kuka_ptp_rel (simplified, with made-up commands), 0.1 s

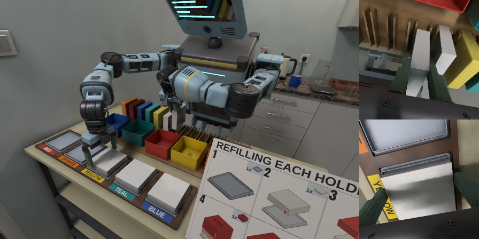R joints 118 35 -112 74 -82 72 128, 598 -265 848, -1 -1 -100, -100 0 1, 110. L joints 113 -4 -87 99 109 -89 104, 273 -106 961, -38 0 -92, 1 -100 0, 28. Torso joints 417. Base. Camera 948 252 1339, -78 -38 -49, -47 88 5

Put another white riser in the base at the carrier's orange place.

R: PTP_REL {A1 1.52, A2 0.47, A3 0.57, A4 0.67, A5 0.58, A6 1.65, A7 0.03}
L: PTP_REL {A1 1.69, A2 0.02, A3 2.34, A4 -0.84, A5 1.83, A6 -1.72, A7 0.06}
L: GRIP(22.9)
